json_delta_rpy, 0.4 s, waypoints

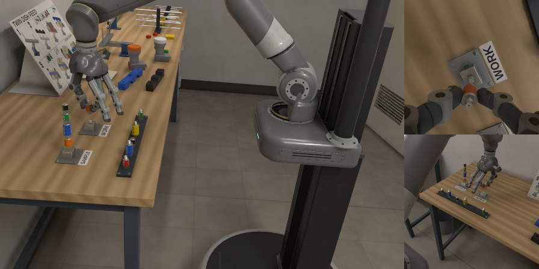R 692 16 970, 0 0 -100, -88 48 0, 14, tips 0 -22 175, 30 95 176, 0 15 178, -30 95 176. Base. Camera 367 1215 1541, -2 -88 -48, -100 -1 8

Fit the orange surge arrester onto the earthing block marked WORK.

{"arm": {"position": {"x": -1.3, "y": 0.7, "z": -22.2}, "grip": 0.00, "thumb": {"thumb_x": 0.0, "thumb_y": 11.3, "thumb_z": -3.7}, "index": {"index_x": 0.0, "index_y": -0.2, "index_z": 0.1}, "middle": {"middle_x": 0.0, "middle_y": -17.6, "middle_z": -7.7}, "ring": {"ring_x": 0.0, "ring_y": -0.2, "ring_z": 0.1}}, "base": {"forward": 0.2, "left": 0.0, "turn_left": 0.0}}
